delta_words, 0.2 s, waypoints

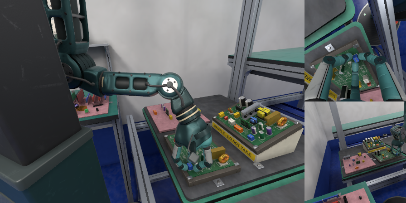R 93 349 318, 1 100 3, -73 -1 68, 18, tips 0 -17 152, 15 9 152, -15 9 153. Base. Camera 334, -3 40 92, 100 6 0

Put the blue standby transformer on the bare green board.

R right 0 open 2t500499500i500500500m499500500 B500500500
